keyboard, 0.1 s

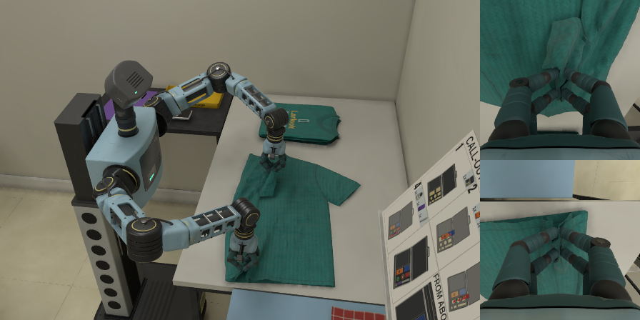R -22 1213 1044, -5 100 1, -99 -5 15, 0, tips 19 -9 129, 19 6 128, -19 8 129, -19 -9 128. L 94 1184 1484, -5 100 1, -99 -5 15, 0, tips 19 10 128, 19 -7 128, -19 -8 129, -19 8 129. Base. Camera 1270, -2 61 79, 100 3 0

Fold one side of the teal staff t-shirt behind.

R> a5 r3 w1 L> a9 r6 w3 x1
